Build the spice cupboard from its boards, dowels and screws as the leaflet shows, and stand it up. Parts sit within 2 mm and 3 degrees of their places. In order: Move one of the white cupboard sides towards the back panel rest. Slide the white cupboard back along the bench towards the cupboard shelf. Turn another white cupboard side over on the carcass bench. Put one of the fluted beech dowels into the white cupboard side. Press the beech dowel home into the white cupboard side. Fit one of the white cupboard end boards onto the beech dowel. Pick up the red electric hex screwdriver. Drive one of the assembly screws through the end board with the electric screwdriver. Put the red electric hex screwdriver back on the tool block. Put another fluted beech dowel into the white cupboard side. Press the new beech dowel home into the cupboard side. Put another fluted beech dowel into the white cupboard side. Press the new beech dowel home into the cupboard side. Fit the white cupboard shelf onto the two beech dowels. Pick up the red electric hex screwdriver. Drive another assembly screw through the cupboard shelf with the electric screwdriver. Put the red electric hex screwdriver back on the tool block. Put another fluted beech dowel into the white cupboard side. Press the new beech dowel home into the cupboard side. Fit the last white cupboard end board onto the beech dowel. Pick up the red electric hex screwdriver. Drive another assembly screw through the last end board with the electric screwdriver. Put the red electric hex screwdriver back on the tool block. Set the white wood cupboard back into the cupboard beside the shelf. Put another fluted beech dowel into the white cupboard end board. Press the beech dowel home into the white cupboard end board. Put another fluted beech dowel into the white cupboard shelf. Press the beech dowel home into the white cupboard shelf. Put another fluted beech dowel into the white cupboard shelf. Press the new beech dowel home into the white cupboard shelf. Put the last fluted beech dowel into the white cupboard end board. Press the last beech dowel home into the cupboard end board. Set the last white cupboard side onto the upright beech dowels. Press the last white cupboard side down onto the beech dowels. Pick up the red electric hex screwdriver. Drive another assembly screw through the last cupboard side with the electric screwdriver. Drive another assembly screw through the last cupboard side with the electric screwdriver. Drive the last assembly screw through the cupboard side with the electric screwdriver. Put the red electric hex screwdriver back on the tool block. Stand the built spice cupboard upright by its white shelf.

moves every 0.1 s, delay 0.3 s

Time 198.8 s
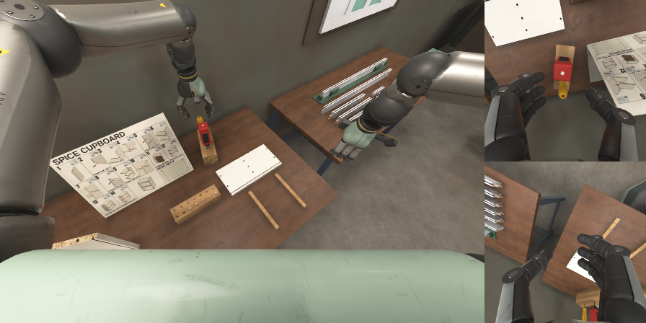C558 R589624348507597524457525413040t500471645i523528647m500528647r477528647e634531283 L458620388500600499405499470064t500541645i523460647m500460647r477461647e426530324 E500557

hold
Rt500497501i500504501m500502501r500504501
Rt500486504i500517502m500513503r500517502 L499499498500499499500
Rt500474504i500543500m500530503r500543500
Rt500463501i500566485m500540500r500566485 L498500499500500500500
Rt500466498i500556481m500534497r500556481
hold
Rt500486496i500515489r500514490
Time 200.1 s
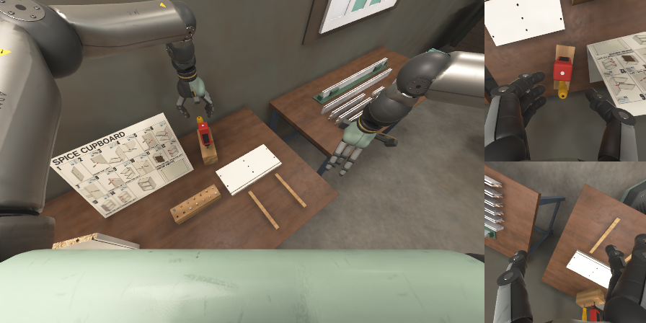C558 R589624348507597524457524413126t500426646i523602630m500573647r477603629e634531283 L458620388500600499405500469064t500541645i523460647m500460647r477461647e426530324 E500557

Rt500510499m500490499
Rt500510500m500489500
R499499498t500508500m500489500
Rt500507500m500489500
Rt500506500m500489500
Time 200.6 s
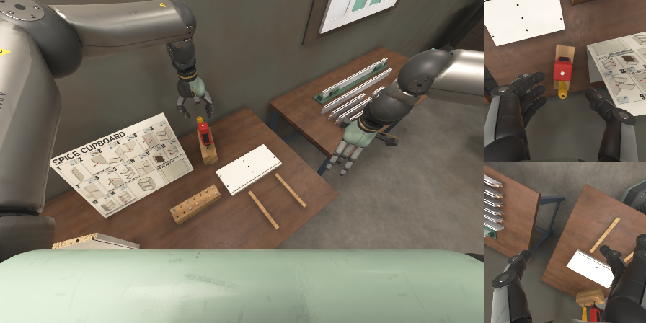C558 R589623348507597524457524413109t500436645i523603629m500562647r477602629e634531283 L458620388500600499405500469064t500541645i523460647m500460647r477461647e426530324 E500557

R499499499t500506500m500489500 B500500504
Rt500507500m500489500 B500500512
Rt500508500m500488500 B500500521
Rt500509500m500488500 B500500528
Rt500509500m500488500 B499500536
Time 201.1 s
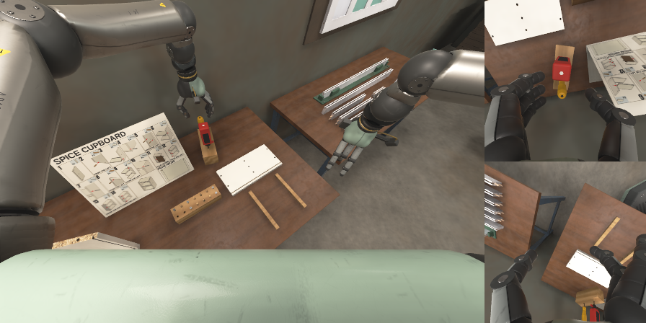C558 R589624348507597524457525413084t500445645i523603629m500546647r477603629e634531282 L458620388500600499405499469064t500541645i523460647m500460647r477461647e426530324 E500557

Rt500509500m500488500 B499500544
Rt500509500m500488500 B499500552
Rt500509500m500488500 B500500558
Rt500509500m500494500 B500500563
Rt500510500m500495500 B499500568
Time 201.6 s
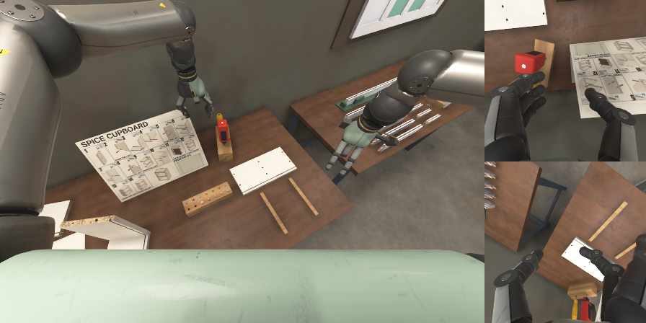C558 R589624348507597524457524413055t500456646i523603629m500529647r477603629e635531280 L458620388500600499405499469064t500541645i523460647m500460647r477461647e428530325 E500557

Rt500511499 B499500572
Rt500512499 B499500577
Rt500513500 B499500579
Rt500510497i500498502m500484494r500498502 B499500580
Rt500501500i500500501m500499500r500500501 B499499583
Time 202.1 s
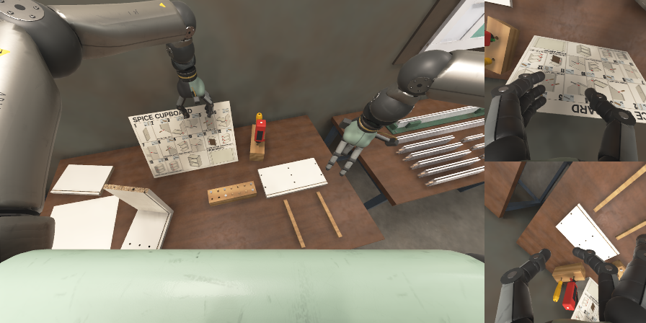C558 R589624348507597524457524413031t500470645i523603629m500519647r477603629e634531283 L458620388500600499405500469064t500541645i523460647m500460647r477461647e426530323 E500557

Rt500501500m500502500 B499499582
Rt500501501 B499500580
Rm500504501 B499500578
Ri500502498r500502498 B499500576
Rr500502498 B499500573
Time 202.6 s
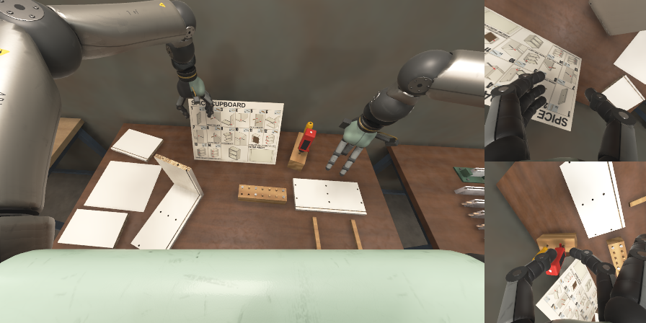C558 R589624348507597524457524413021t500477645i523602630m500516646r477602630e636531278 L458620388500600499405500469064t500541645i523460647m500460647r477461647e429530326 E500557

B499500570
B499500563
B500500558
Rr500503497 B500500552
B500500544
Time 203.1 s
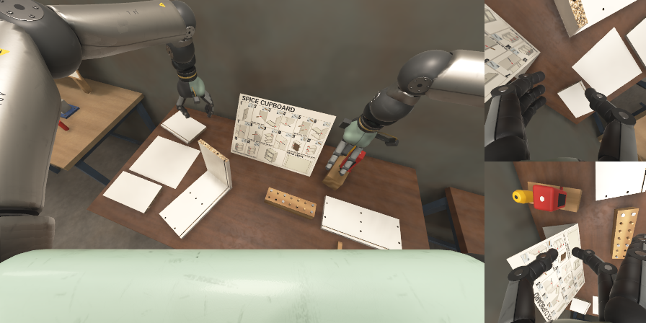C558 R589623348507597524457524413021t500479645i523601631m500518647r477601631e635531279 L458620388500600499405500469064t500541645i523460647m500460647r477461647e429530325 E500557

B499500536
B499500529
B500500520
B500500512
hold
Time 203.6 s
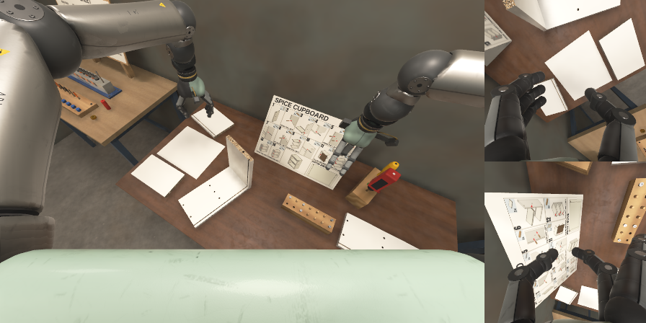C558 R589624348507597524457524413021t500479645i523601631m500518647r477601631e635531281 L458620388500600499405500469064t500541645i523460647m500460647r477461647e427530324 E500557

hold
hold
hold
hold
R495504495499492498500 L491500491501507500500
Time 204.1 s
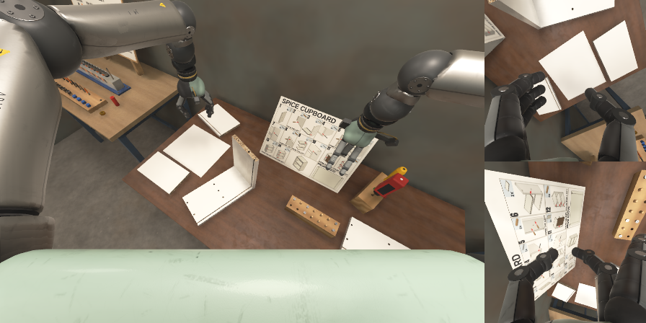C558 R589624348507597524457524413021t500479645i523601631m500518647r477601631e634531283 L458620388500600499405500469064t500541645i523460647m500460647r477461647e426530324 E500557

R492510491497484497500 L482501483503515501500
R489515487496477495500 L472501475504523501500
R487518484495471494500 L467501468504529502500
R486520483495468494500 L464502465504531503500
R487520483495468495500 L464502465504532503500
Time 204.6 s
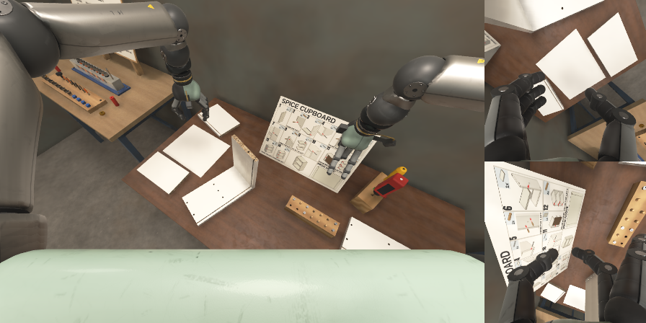C558 R587627346507597522472523407021t500479645i523601631m500518647r477601631e633531283 L453620384499600502401499484064t500541645i523460647m500460647r477461647e419529321 E500557

R487521483494468496500e496511510 L464502466504532504500e459491471
R487521484495468496500 L463502465504532506500e463492470
R488521484495468496500e496513510 L464503465504532506500e461502468
R488520484495468497500e496515509 L465503466503532506500e461509466
R487520483496468498500 L466502467503531507500e465512465
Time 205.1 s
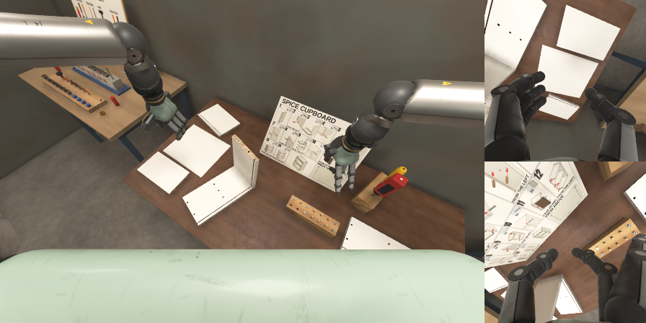C558 R579640336504599515538512408021t500479645i523601631m500518647r477601631e631536289 L432622364495599513413489548064t500541645i523460647m500460647r477461647e389522304 E500557

R487520483496468498500 L468501470503528507500e467519465
R487521484496468498500 L476501476502521506500e476518473
R487521484496468498500e494517510 L484501484501514505500e487509483
R488521484496467499500e496520507 L493500493500507503500
R489521485496468500500e493514510 L499499498
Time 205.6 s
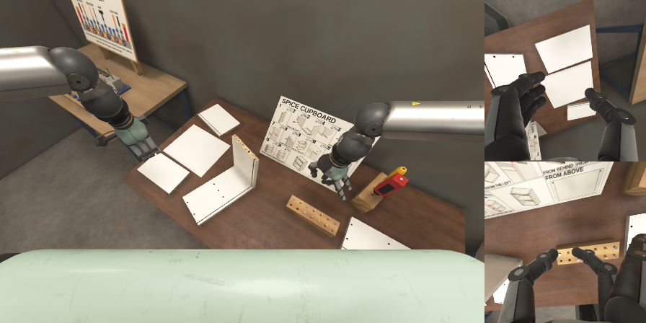C557 R573650329502600509581503441021t500479645i523601631m500518647r477601631e630541293 L416623350493597522448477582064t500541645i523460647m500460647r477461647e372528287 E500557

R489520485497469500500e492510511
R489519485497470500500e491509511
R491514487498477500500
R494509491499485501500
R497504495499492501500e501506500
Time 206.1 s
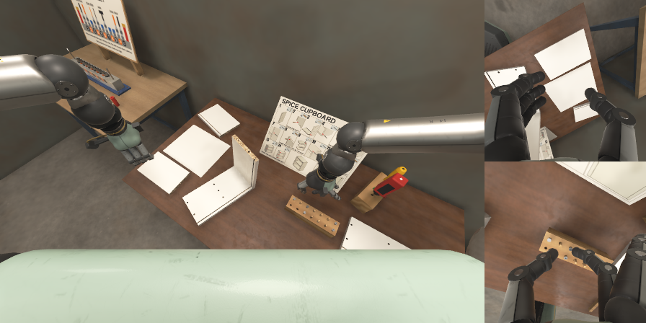C558 R566662320500600502600500498021t500479645i523601631m500518647r477601631e626549298 L413624347492597523457475587064t500541645i523460647m500460647r477461647e368530282 E500557

R500501498
hold
hold
hold
hold
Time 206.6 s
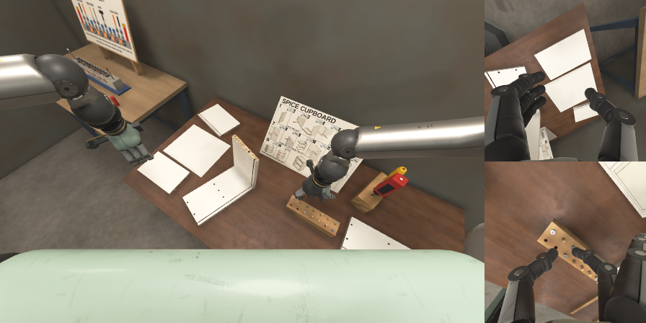C557 R564665317499600500598501518021t500479645i523601631m500518647r477601631e624552300 L413624347492597523456476587064t500541645i523460647m500460647r477461647e369530282 E500557

hold
R501500500
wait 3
R499507498
R498515497
R498518497
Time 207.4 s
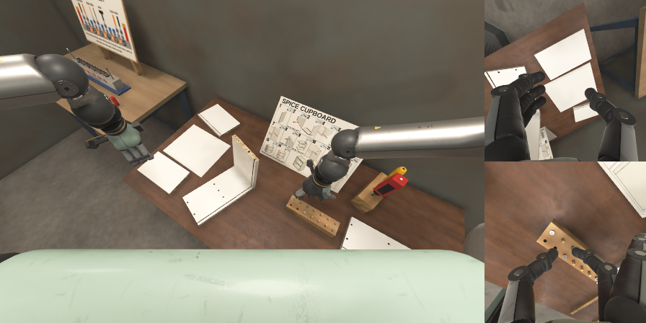C558 R565666317499600500598501518021t500479645i523601631m500518647r477601631e624552300 L413624347492597523456476587064t500541645i523460647m500460647r477461647e369530282 E500557

R499517498
R499514498500500500500
R500511499
R501511499
R501510499500500500500
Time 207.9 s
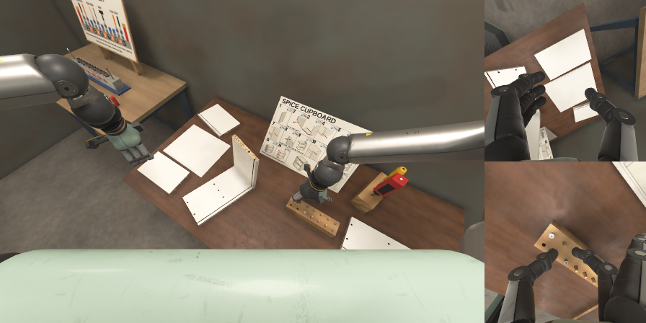C558 R564673316499600499598501518021t500479645i523601631m500518647r477601631e622557302 L413624347492597523456476587064t500541645i523460647m500460647r477461647e369530282 E500557

R500505499
R500501499
hold
hold
Rt500503500i500502498m500497500r500502498
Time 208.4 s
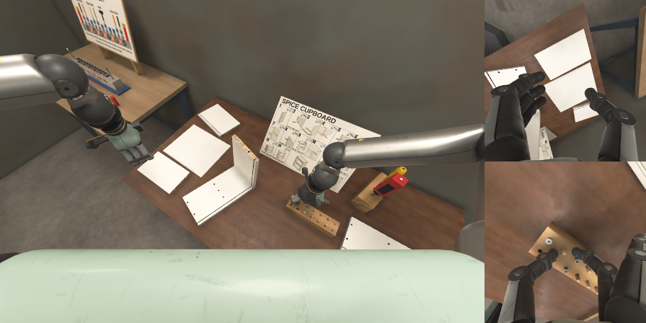C558 R564678316500600499598501518021t500480645i523601631m500518647r477601631e621560302 L413624347492597523456476587064t500541645i523460647m500460647r477461647e369530282 E500557

Rt500505500m500495500
hold
Rt500505500m500495500
Rt500505500m500495500
Rt500505500m500495500
Rt500505500m500495500
Rt500505500m500495500
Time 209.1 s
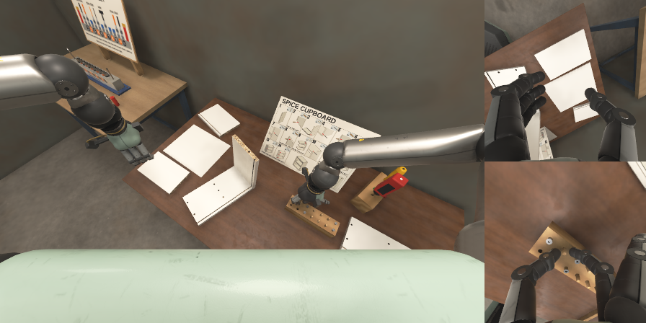C557 R564678316500600499598501518011t500484645i523600631m500513647r477600631e621560302 L413624347492597523456476587064t500541645i523460647m500460647r477461647e369530282 E500557

Rt500502499i500502498m500496498r500502498
Rt500505498i500499500m500492496r500500499
Rt500506497i500495504m500490495r500496503
Rt500507497i500494505m500489496r500494505
Ri500495504m500490496r500495504
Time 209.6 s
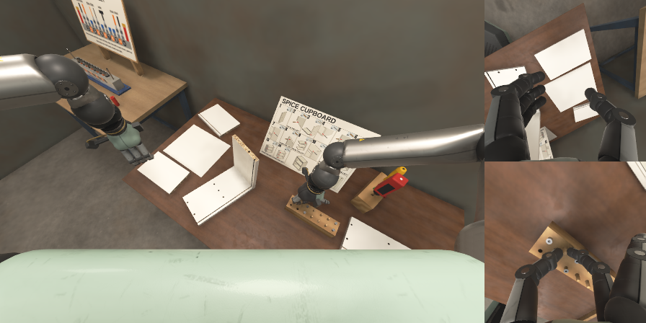C557 R564678316500600499598501518004t500488645i523600631m500510647r477600632e621560302 L413624347492597523456476587064t500541645i523460647m500460647r477461647e369530282 E500557

Ri500496503r500496503
hold
hold
hold
R500495499i500498501r500498501
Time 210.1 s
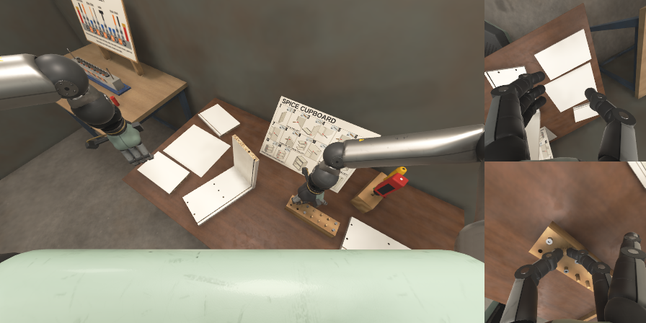C557 R564678316499600499598501518003t500488645i523592638m500509647r477591638e621560302 L413624347492597523456476587064t500541645i523460647m500460647r477461647e369530282 E500557

R500490499
R500487499
R500486499i500497501r500498501
R500485500i500496502r500496502
R501486499i500495503
